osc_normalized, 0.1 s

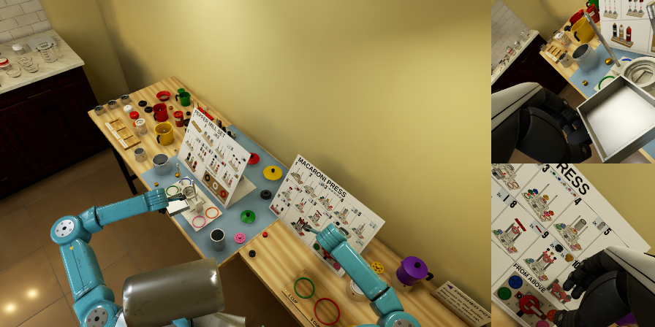R 484 -406 175, 0 0 -100, 77 -64 0, 27, tips 15 26 125, 24 68 126, 6 68 126. L 537 276 157, 0 0 -100, -74 -68 1, 18, tips 15 -30 124, 24 -62 126, 7 -63 125. Base. Camera -84 -180 1199, 65 12 -75, 17 -99 0

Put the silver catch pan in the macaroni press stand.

[0.000, 0.000, 0.000, 0.000, 0.000, 0.000, 0.43, 0.000, 0.000, 0.000, 0.000, 0.000, 0.000, 0.000, 0.000, 0.000, 0.043, 0.063, -0.115, -0.003, -0.003, 0.064, 0.92, 0.000, 0.000, 0.000, 0.000, 0.000, 0.000, 0.000, 0.000, 0.000, 0.000, 0.000, 0.000]
